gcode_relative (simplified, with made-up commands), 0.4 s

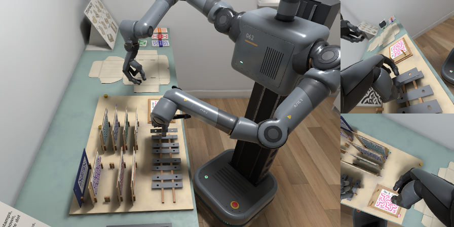R 439 -366 200, -37 54 -75, 57 -50 -65, 14, tips 17 31 124, 25 62 124, 6 62 124, -13 40 66. L 476 -147 72, -2 2 -100, 38 93 1, 8, tips 17 -29 108, 25 -61 109, 6 -45 64, -14 -42 56. Base. Camera 924 459 814, -48 -59 -65, -80 60 3

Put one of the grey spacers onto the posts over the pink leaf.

T1 G91 G1 X44.1 Y30.2 Z0.6 A-8.3 B-13.7 C3.1 S14.2
T2 G91 G1 X-50.7 Y-79.3 Z-2.2 A0.4 B0.8 C0.5 S0.0
